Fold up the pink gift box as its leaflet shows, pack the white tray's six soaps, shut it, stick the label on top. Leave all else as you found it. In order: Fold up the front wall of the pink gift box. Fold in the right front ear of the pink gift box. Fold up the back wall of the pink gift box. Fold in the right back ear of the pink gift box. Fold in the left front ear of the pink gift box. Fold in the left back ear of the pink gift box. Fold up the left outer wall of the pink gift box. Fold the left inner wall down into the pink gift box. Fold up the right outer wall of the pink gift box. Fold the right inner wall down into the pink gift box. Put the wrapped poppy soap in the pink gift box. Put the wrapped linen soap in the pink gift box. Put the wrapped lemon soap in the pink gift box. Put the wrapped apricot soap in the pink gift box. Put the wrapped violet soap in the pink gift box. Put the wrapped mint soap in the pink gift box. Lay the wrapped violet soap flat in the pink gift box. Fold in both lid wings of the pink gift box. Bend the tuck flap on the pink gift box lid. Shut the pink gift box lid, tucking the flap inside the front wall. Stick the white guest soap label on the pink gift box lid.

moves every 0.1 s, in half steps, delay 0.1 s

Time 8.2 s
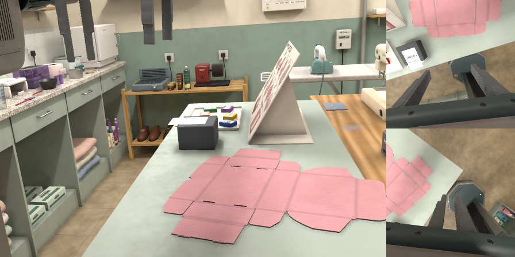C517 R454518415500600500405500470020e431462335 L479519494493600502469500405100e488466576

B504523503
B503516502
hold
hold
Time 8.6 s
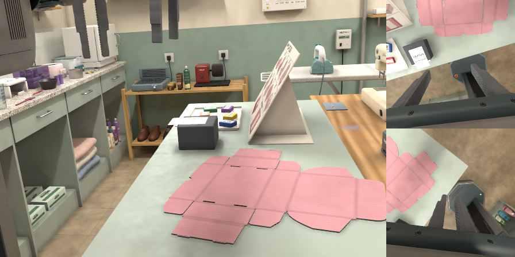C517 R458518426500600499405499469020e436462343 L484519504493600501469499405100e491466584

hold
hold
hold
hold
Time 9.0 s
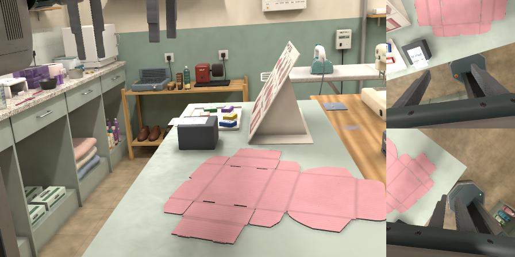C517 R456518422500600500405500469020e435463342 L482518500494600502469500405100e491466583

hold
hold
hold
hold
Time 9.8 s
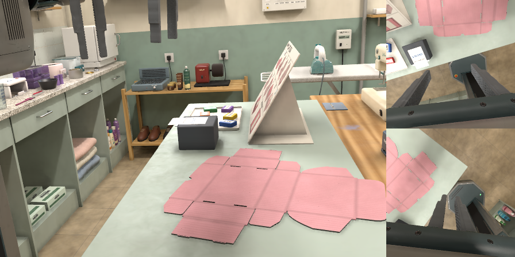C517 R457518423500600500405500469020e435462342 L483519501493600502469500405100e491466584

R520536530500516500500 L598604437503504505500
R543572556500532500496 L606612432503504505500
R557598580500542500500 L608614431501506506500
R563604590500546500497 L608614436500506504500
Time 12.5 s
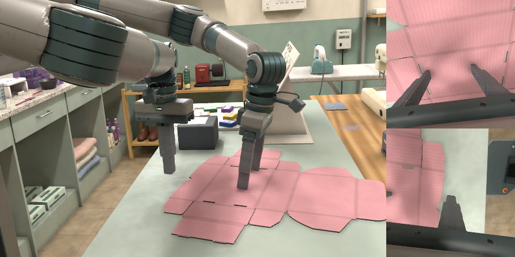C517 R481594469500600500407500538000e462510388 L528601470484599507462500407100e497512536

R500498500
R500498500
hold
R502512499500504500500 L497512499
R506536499498512501500 L497522499
R506550499497516502500 L497526499
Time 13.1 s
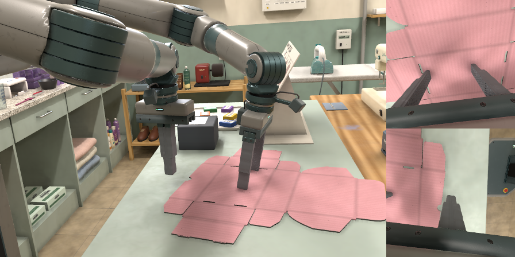C517 R481595469500600500408500539000e462511388 L528601470484599507462500407100e497512536

R506548499
R508534498
R515516494
R518506491
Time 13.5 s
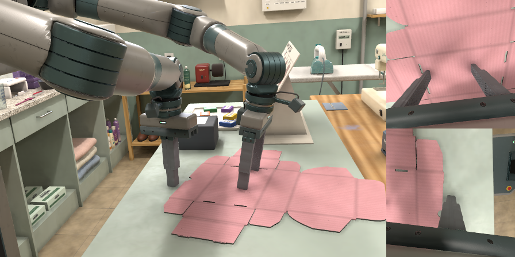C517 R482602469499600498411500545000e461516391 L528601470484599506462500407100e496512536

R522502489
R518500491502500499500
R514494492503500498500
R510490494505500492500
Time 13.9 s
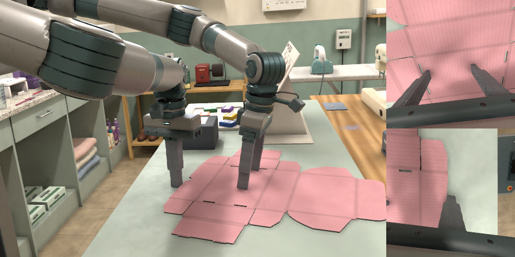C517 R484602468499600499410499544000e461515390 L528601470485599506462500407100e496512535

R510486497509500483500
R508486498511500472500
R510486497514498461500
R510484497510490459500e483496456 L494526501
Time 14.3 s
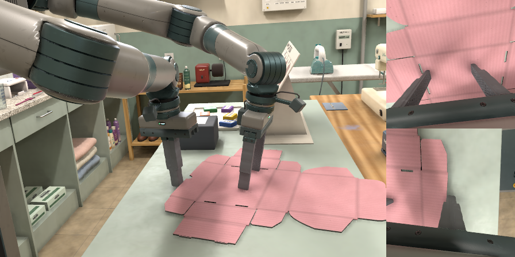C517 R485601468509600504411506544000e460515386 L528601469485599506462500407100e496512535

R511480496503478459500
R511478496495474461500
R515476494490482464500
R518472494489492467500
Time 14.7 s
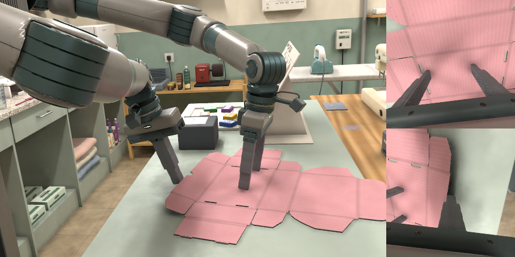C517 R486598467534594508410529533000e457515379 L528601469485599506463500407100e496512535

R522470494492500470500
R526472494496504477500
R533480492498508485500
R538488489501512495500
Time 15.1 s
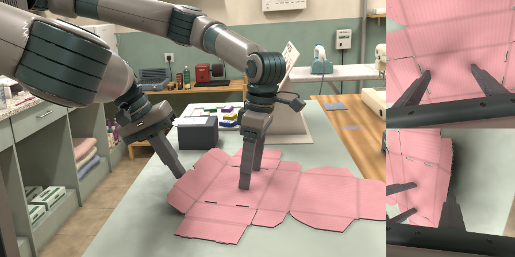C517 R488594466546589504415542533000e458515381 L528601469485599506463500407100e496512535

R543496486505520501500
R545500482507520508500
R546496480507512508500
R548490479506504506500
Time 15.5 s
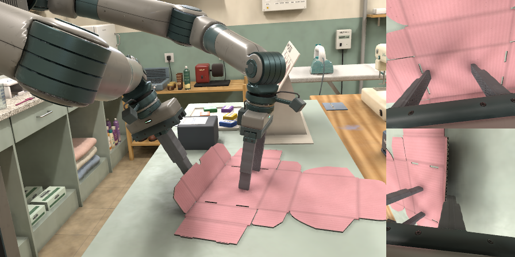C517 R495593464543590503418538542000e457515380 L528601469485599506463500407100e496512535

R549488478508502502500
R551494477506502499500
R547506477e495492484
R543516479e498496492
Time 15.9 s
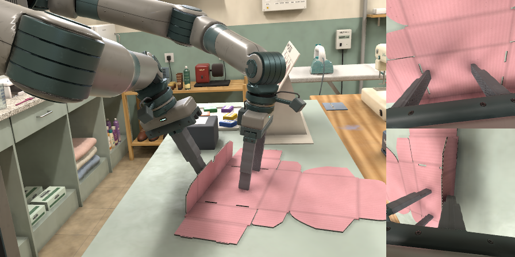C517 R502592461542590506417536543000e457513376 L528601469485599506463500407100e496512535

R535524481e498502497
R509510492503500501500
R470482508507500503500
R441450519504494502514
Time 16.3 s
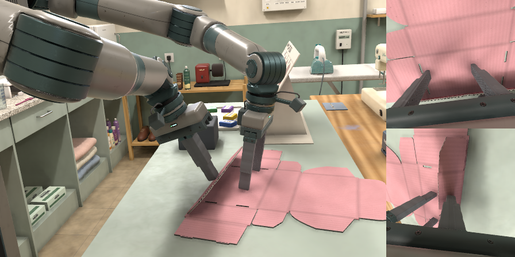C517 R506594460543590508417535544000e456512375 L528601469485599506463500407100e496512535

R433430521495486499510
R448434515491482496531
R463460513492488498500
R478486506
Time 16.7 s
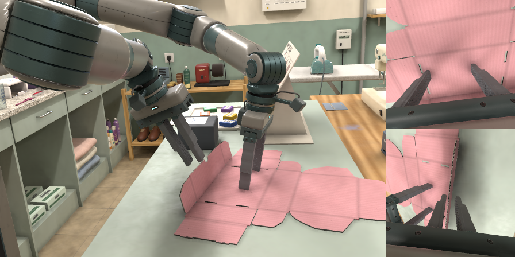C517 R496584463543590509415537537037e457508374 L528601469485599506463500407100e496512536

R489498504
hold
R498500501500500500500
R500500500
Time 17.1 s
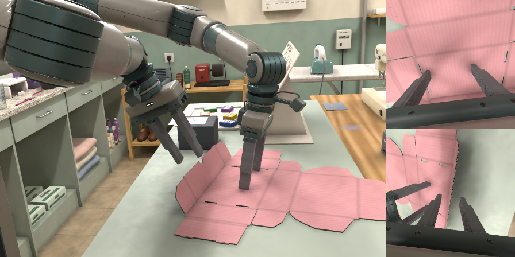C517 R494583463543590509414537536045e457507375 L528601469485599506463500407100e496512536

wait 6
R500502500
hold
hold
hold
R515518494501498506500
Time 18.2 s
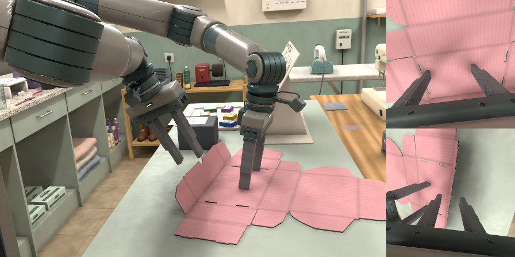C517 R494583463543590509414537536045e457508375 L528601469485599506463500407100e496512536

R528536488504496511500e495500491
R531546486504498511500
R523542488
R511528496
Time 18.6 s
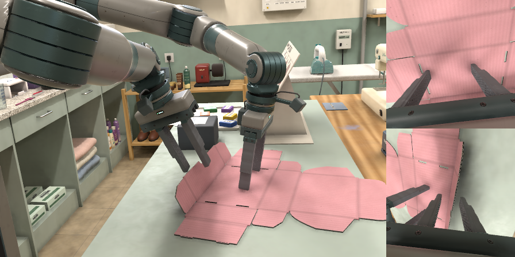C517 R498589462538592511412532535045e457508374 L528601469485599506463500407100e496512536

hold
hold
R500502500500500500475
hold
